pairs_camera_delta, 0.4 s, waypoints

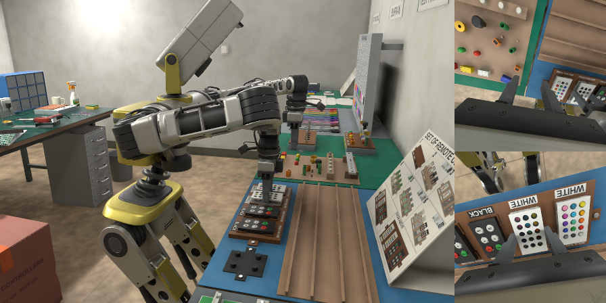R 126 130 1096, 1 95 31, 26 -30 92, 56. L 238 -28 1246, 1 95 30, -26 30 -92, 45. Base. Camera 1300, -1 -95 -30

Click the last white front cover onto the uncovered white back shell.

R: position x=+0 y=+6 z=+2 rotation rx=+0.0 ry=+0.5 rz=+0.2 grip=-2 | base forward=+0 left=+0 turn_left=+0.0
